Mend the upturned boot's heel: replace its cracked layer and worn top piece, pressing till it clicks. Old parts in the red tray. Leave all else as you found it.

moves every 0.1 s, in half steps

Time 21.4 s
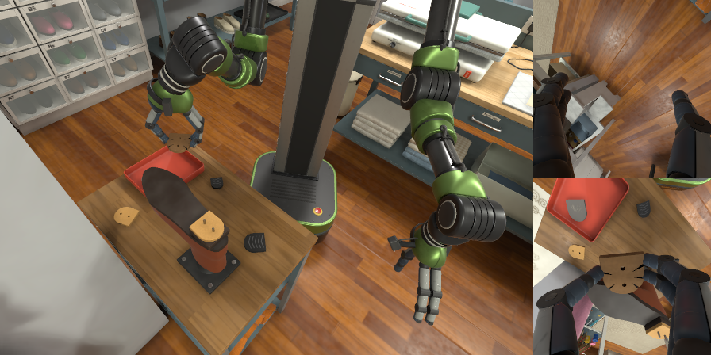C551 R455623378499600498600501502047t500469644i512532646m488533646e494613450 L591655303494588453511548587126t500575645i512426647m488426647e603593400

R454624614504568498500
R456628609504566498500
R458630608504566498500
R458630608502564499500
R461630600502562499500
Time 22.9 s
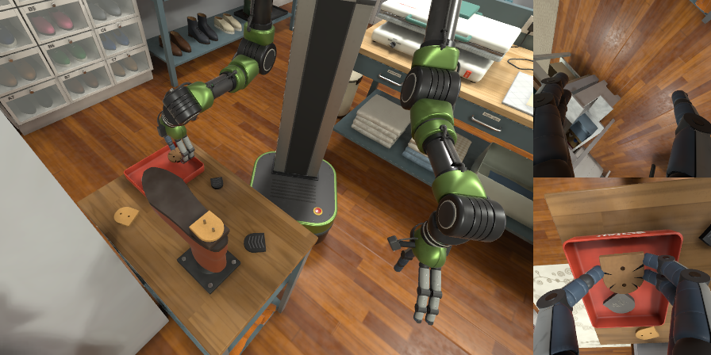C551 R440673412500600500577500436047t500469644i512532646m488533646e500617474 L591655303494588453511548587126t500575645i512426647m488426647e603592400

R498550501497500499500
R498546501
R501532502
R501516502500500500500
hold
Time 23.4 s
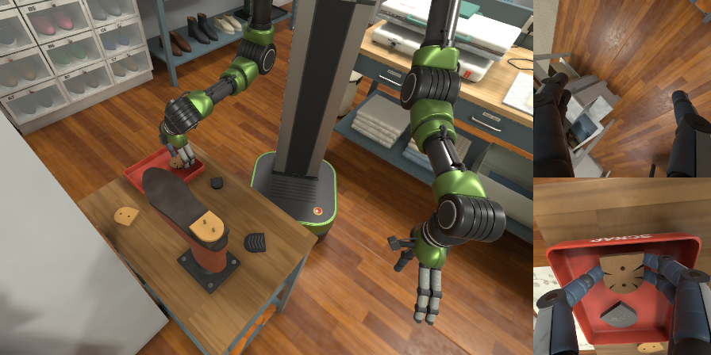C551 R440680412500600500577500436047t500469644i512532646m488533646e499617474 L591655303494588453511548587126t500575645i512426647m488426647e603592400

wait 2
Rt500524493i500478495m500478495
R500500500t500508499i500492499m500492499
Rt500499500i500501500m500501500
R501496502t500498500i500502500m500502500
R501476502t500498500i500503500m500503500
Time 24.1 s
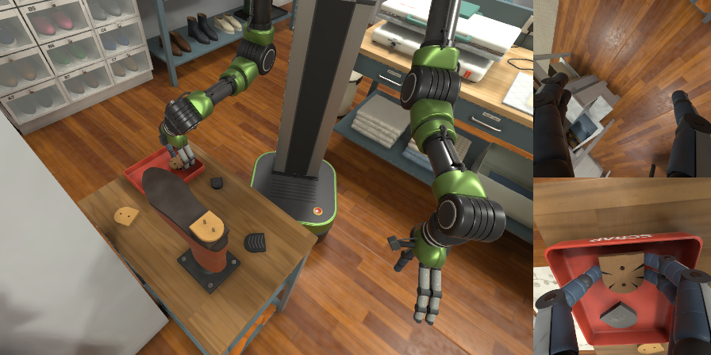C551 R440680412500600500577500436052t500466645i512534647m488535647e499617473 L591655303494588453511548587126t500575645i512426647m488426647e603592400

R501452502500502500500t500497500i500504500m500504500
R498436494498514501500t500493500i500506500m500506500
R495434487493528503500
R486440471477550512500t500496501i500503500m500502500
R476448458460570518500
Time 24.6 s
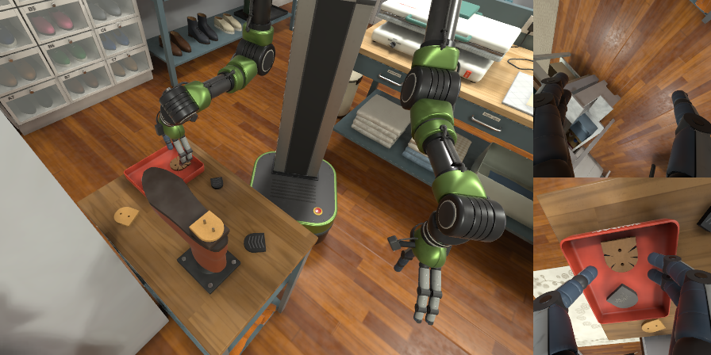C551 R439670409498600496568498426065t500459645i512540647m488541647e498617472 L591655303494588453511548587126t500575645i512426647m488426647e603592400

R467456445446584520500
R459460437436592518500
R451464427432596508500
R444468421433598499500
R441470418436600487500
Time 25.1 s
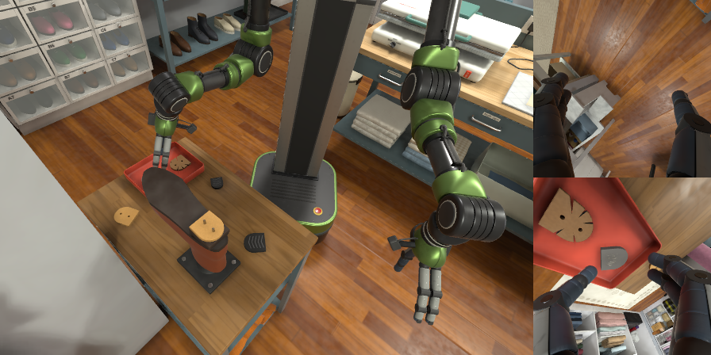C551 R430662395475590463515466407065t500459646i512540647m488541647e496617469 L591655303494588453511548587126t500575645i512426647m488426647e603592400

R441474420440600479500
R446478425447602470500
R450482432453602463500
R458484439460604456500
R465488447469604450500
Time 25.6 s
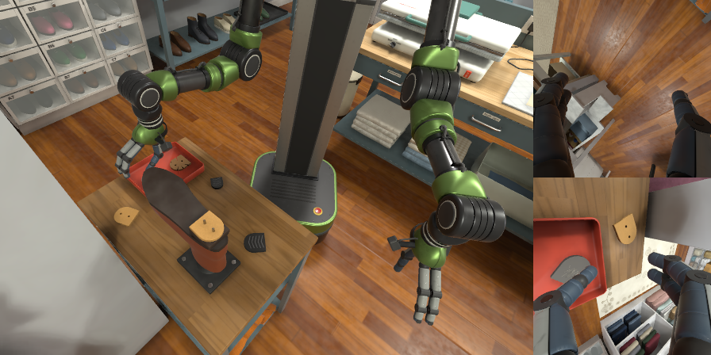C551 R419658379462581455447441439065t500459646i512540647m488541647e487615459 L591655303494588453511548587126t500575645i512426647m488426647e603593400

R475492454479602444500
R483496464488602438500
R495498476499600434500
R504502488510598433500
R514506503520596433500
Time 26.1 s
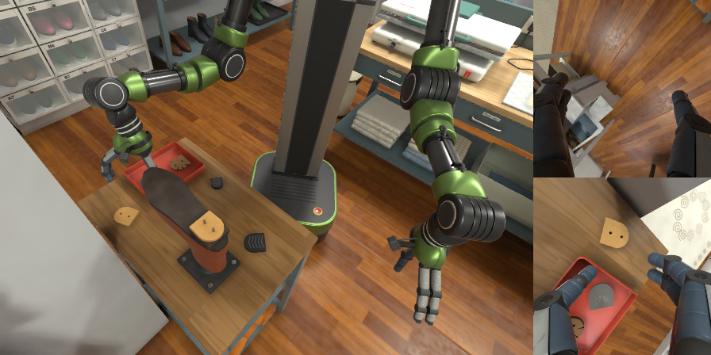C551 R416658372472593474404471499065t500459646i512540647m488540647e475609449 L591655303494588453511548587126t500575645i512426647m488426647e603593400

R522510511528594437500
R517518506526600448500
R508524493521606461500
R496532476512612476500
R486534465505616487500
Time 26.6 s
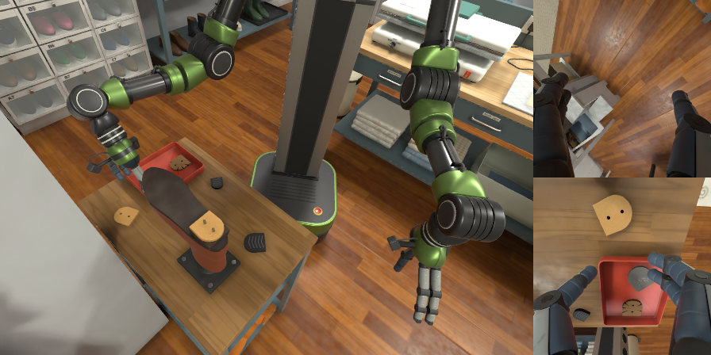C551 R419662372497600500421498562065t500459646i512540647m488540647e468605444 L591655303494588453511548587126t500575645i512426647m488426647e603593400

R480536456500618496500
R477538453500620500500
R476538452499618503500
R475536454499614503500
R479532459498602505500
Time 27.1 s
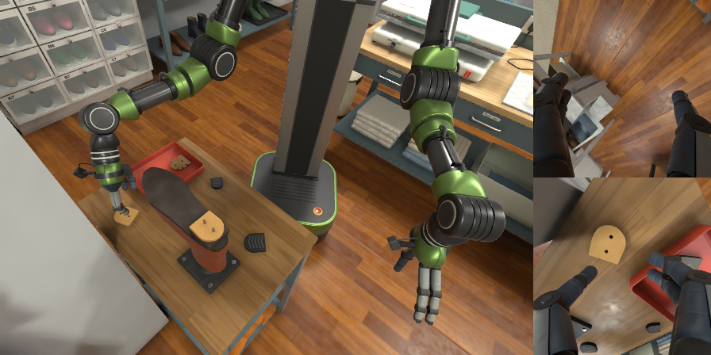C551 R414670363502600503491497600065t500459646i512540647m488540647e470605443 L591655303494588453511548587126t500575645i512426647m488426647e603593400

R482524466498582505500
R488514477498554505500
hold
hold
hold
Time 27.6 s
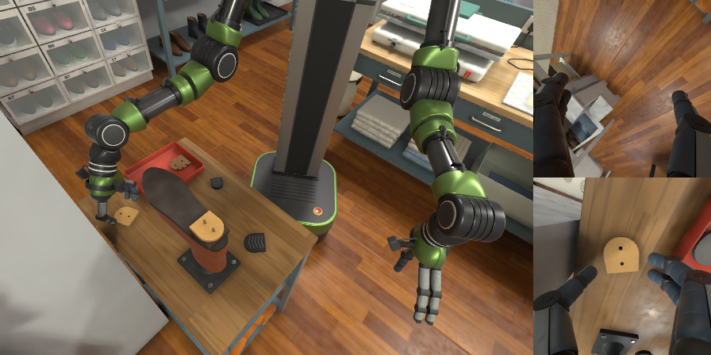C551 R411674358501600502529498596065t500459646i512540647m488540647e471604440 L591655303494588453511548587126t500575645i512426647m488426647e603593400

hold
hold
R503520501t500501500i500499500
R504538500500502500500t500504500i500497500m500497500
R505548502t500501500i500499500m500499500
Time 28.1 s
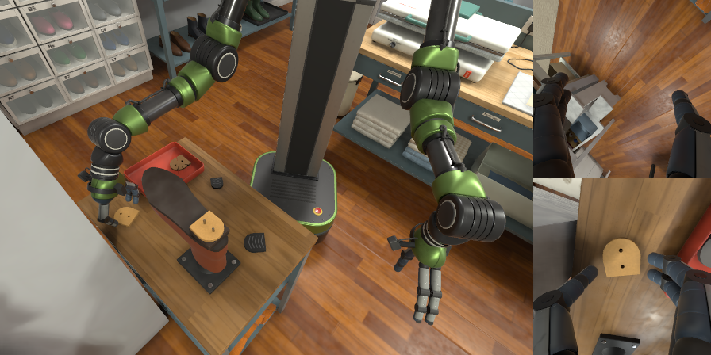C551 R412677358501600502529498596062t500461646i512539647m488539647e471604440 L591655303494588453511548587126t500575645i512426647m488426647e603593400

R505542502m500499500
R503528503
hold
hold
hold
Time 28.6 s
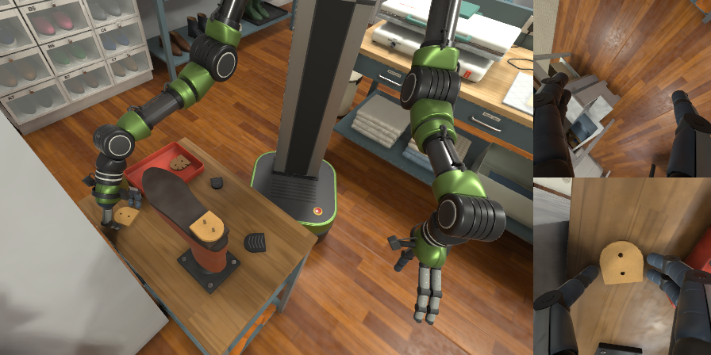C551 R412682358500600501530499595061t500461645i512539647m488539647e470604439 L591655303494588453511548587126t500575645i512426647m488426647e603593400

R501504502500500500500
Rt500498500
hold
Rt500504500i500496500m500496500
Rt500505500i500495500m500495500
R502506504
Rt500505500i500495500m500495500
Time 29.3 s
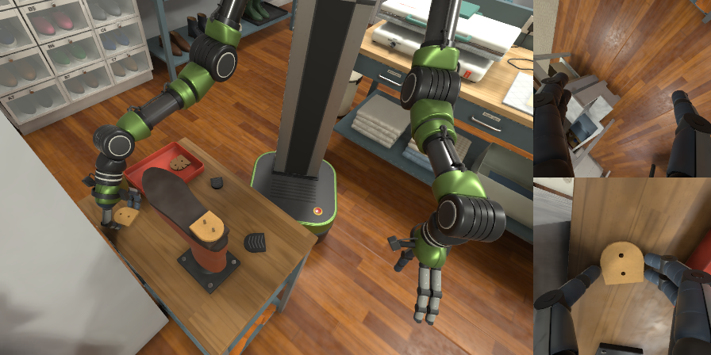C551 R412682358500600501530499595055t500463645i512536647m488536647e470604439 L591655303494588453511548587126t500575645i512426647m488426647e603593400

Rt500505500i500495500m500495500
Ri500495500m500495500
Rt500501500i500499500m500499500
R503504503t500504500i500498500m500498500
R503502503
Ri500497500m500497500
Rt500504499
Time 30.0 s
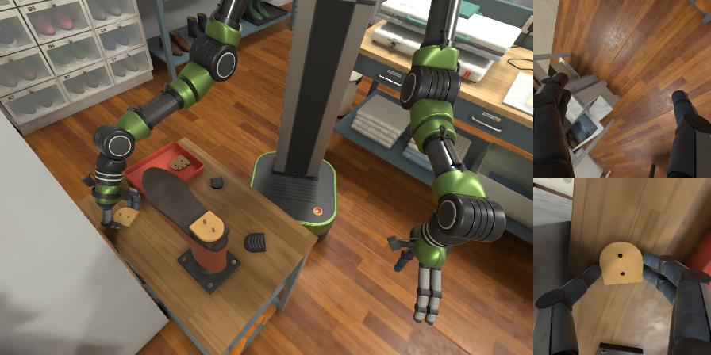C551 R412682358500600501530499595051t500465645i512534647m488534647e470604439 L591655303494588453511548587126t500575645i512426647m488426647e603593400

R502500506i500496499
R502498506
R502496504
R502492504
R503488501
R503484501
R503480501
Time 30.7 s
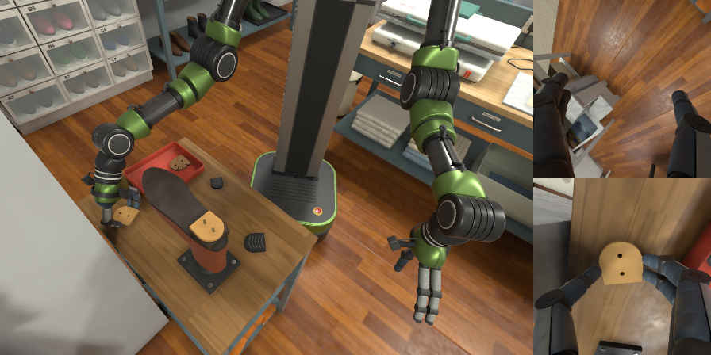C551 R412680358501600501530499595051t500465645i512533646m488534647e471604440 L591655303494588453511548587126t500575645i512426647m488426647e603593400

R501474502
R501470502
R502470504
R501476502
hold
